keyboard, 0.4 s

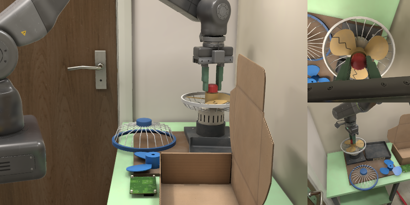R 177 241 1247, 0 100 0, 95 0 31, 32. Camera 416, 0 23 97, 100 0 0

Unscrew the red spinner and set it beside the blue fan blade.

> q47 x10
